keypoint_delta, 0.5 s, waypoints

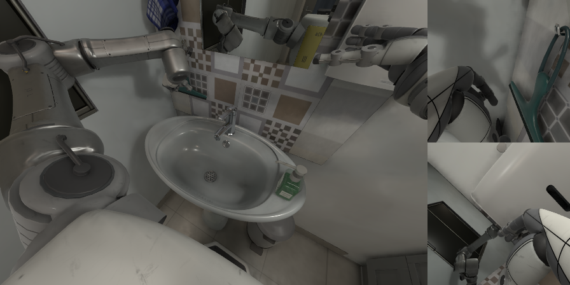R 232 73 307, -60 9 80, 79 -10 60, 104, tips 9 -10 133, 25 112 135, 7 113 135, -11 113 131. L -150 335 658, 30 78 54, 91 -6 -42, 33, tips 14 -17 124, 17 -84 125, 7 -47 80, -11 -44 71. Camera 1389, 0 74 67, 100 0 0

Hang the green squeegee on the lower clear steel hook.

R501501501500499499500499499 L526483452503501496495502500t500500501i500501499m500500500r500500500
